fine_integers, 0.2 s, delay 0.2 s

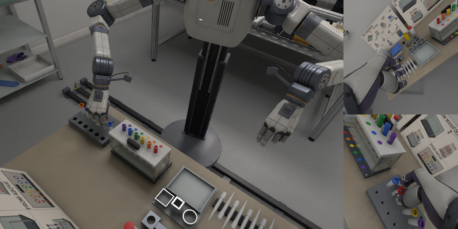R 552 -287 867, 0 0 -100, 96 28 0, 7, tips 16 35 124, 24 58 125, 6 55 124, -10 40 60, -21 39 55. L 519 300 1043, 0 0 -100, -94 34 0, 16, tips 15 -31 124, 24 -62 125, 7 -63 125, -10 -40 66, -21 -39 59. Camera 1085 157 1593, -68 -20 -71, -37 92 9
55169,-28715,86693,-18828,-25139,-82,656,1597,3485,12364,2432,5786,12502,570,5495,12427,-963,3981,6042,-2059,3944,5470,51943,30033,104288,-18081,25680,-71,1617,1455,-3119,12449,2417,-6200,12495,666,-6273,12527,-1002,-4034,6605,-2103,-3919,5917

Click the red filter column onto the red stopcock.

55374,-27979,92543,-18829,-25140,-86,0,1674,4677,11971,2268,5121,12276,541,4940,12162,-965,4031,5777,-2068,3949,5236,51941,30044,104319,-18083,25679,-71,1596,1469,-3143,12444,2424,-6241,12497,667,-6202,12525,-1004,-4033,6602,-2071,-3923,5932
